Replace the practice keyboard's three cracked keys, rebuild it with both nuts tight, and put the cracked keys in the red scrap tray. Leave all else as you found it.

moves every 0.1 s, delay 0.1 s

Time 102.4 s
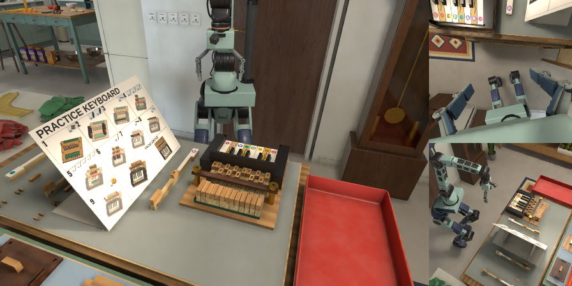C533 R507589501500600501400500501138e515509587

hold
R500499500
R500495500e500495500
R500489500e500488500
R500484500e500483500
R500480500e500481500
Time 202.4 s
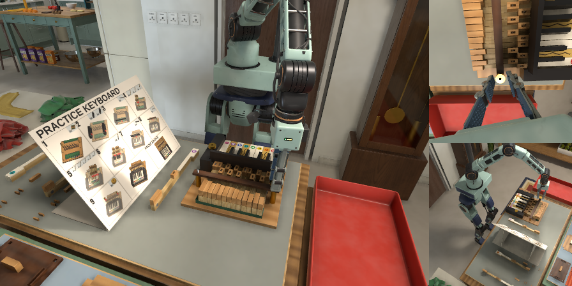C533 R542617389496600500531501595034e552498462

R500500501498543500500
R500500500499521500500
hold
hold
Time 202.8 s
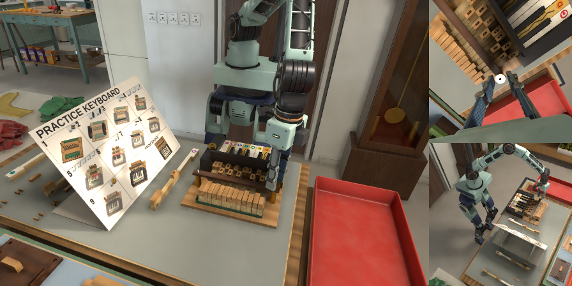C533 R542617389496600500565503576034e556499463

R500500500500500500477
hold
hold
hold
R500501500
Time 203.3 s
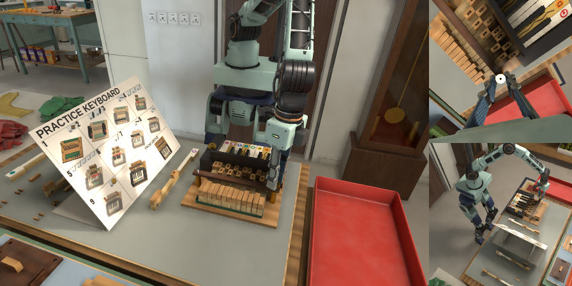C533 R542617389496600500566503575024e556499463

hold
R500501500500496500500
R500500500501476500500
R500500500502454500500
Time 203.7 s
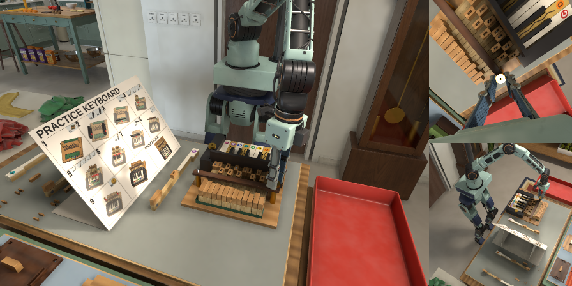C533 R542617389496600500564503577023e555499463

R500500500502444500500
R500500500502443500500
R500500501503442500500
R500500501503442501500
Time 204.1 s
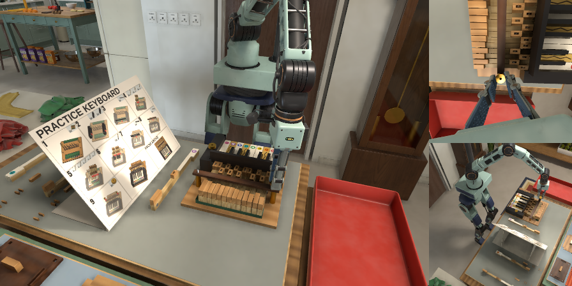C533 R542617389496600499481500598023e547497462

R500500501503443501500
R500500501503442500500
R500500501503442500500
R500500502503443501500
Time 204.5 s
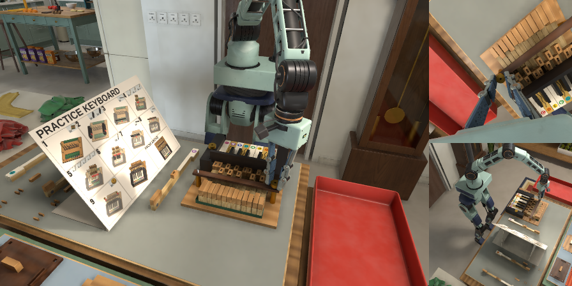C533 R542617389496600499413498549023e539496461

R500500502503443501500
R499500502503442501500
R499500502503442501500
R499500502503443502500
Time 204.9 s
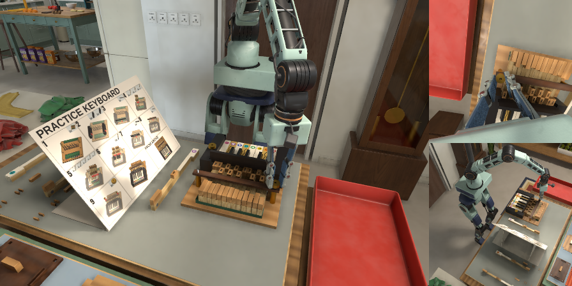C533 R543618389497600499403497475023e533497461

R499500502502443501500
R498500502502442501500
R498500501502442501500
R498500501502443501500
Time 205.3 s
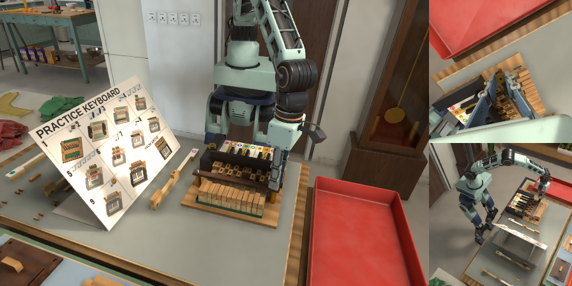C533 R543618389496600499467498406023e523499460

R498501501502442501500
R498500500502447501500
R498500500501467501500
R498499500500488500500
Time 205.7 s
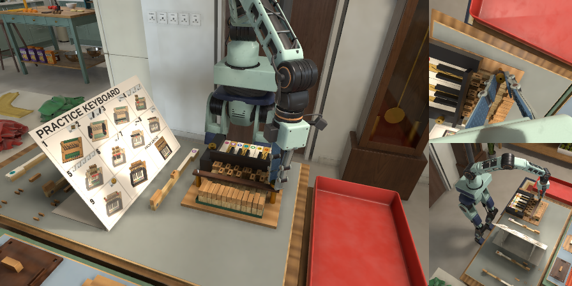C533 R543618390496600500539501408023e518501459

R498498500
R498497500
R498495500
R499494500
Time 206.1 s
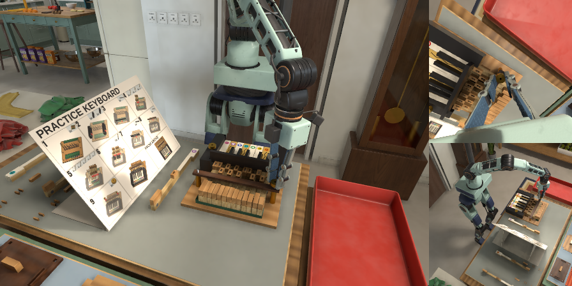C533 R543617390497600499549501413023e517501459

hold
hold
hold
hold
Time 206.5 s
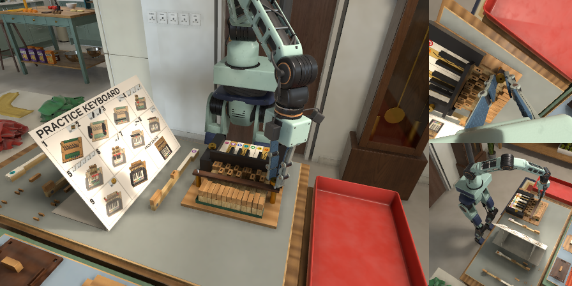C533 R542616390496600499549501413023e517500460

R501490505500502500500
R503481511501505500500
R509483525501510499500
R513493538500514499500
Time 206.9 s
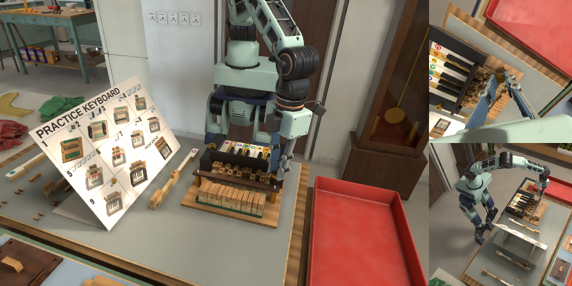C533 R543610393497600500544501410023e517497462

R515498544500516499500
R515499545501516498500
R515504543501516498500
R514510540501514498500
